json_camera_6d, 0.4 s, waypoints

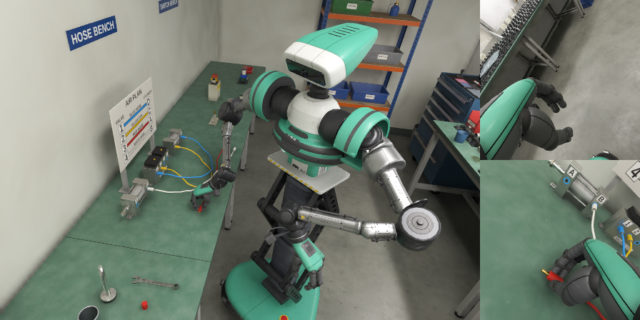R -181 216 1414, -10 84 53, -98 -17 8, 7, tips 17 35 123, 23 57 125, 6 57 124, -10 40 60, -21 40 54. L 192 366 950, -7 83 55, -67 -45 59, 32, tips 15 -23 124, 24 -71 125, 6 -71 125, -10 -40 66, -22 -39 59. Base. Camera 992, 6 -83 -56
{"right": {"position": [-0.181, 0.216, 1.414], "rotation": [-0.157, 0.515, -0.843, -0.982, -0.168, 0.081], "gripper": 0.007, "thumb": [0.017, 0.035, 0.123], "index": [0.023, 0.057, 0.125], "middle": [0.006, 0.057, 0.124], "ring": [-0.010, 0.040, 0.060], "little": [-0.021, 0.040, 0.054]}, "left": {"position": [0.192, 0.366, 0.950], "rotation": [-0.741, 0.332, -0.584, -0.668, -0.449, 0.593], "gripper": 0.032, "thumb": [0.015, -0.023, 0.124], "index": [0.024, -0.071, 0.125], "middle": [0.006, -0.071, 0.125], "ring": [-0.010, -0.040, 0.066], "little": [-0.022, -0.039, 0.059]}, "base": [0.000, 0.000, 0.000]}

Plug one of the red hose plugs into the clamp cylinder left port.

{"right": {"position": [-0.195, 0.195, 1.400], "rotation": [-0.238, 0.497, -0.835, -0.967, -0.199, 0.157], "gripper": 0.000, "thumb": [0.024, 0.087, 0.085], "index": [0.017, 0.028, 0.109], "middle": [0.004, 0.030, 0.106], "ring": [-0.009, 0.041, 0.057], "little": [-0.021, 0.041, 0.052]}, "left": {"position": [0.192, 0.367, 0.950], "rotation": [-0.737, 0.332, -0.588, -0.672, -0.452, 0.587], "gripper": 0.032, "thumb": [0.015, -0.023, 0.124], "index": [0.024, -0.071, 0.125], "middle": [0.006, -0.071, 0.125], "ring": [-0.010, -0.040, 0.066], "little": [-0.021, -0.039, 0.059]}, "base": [0.000, 0.000, 0.000]}
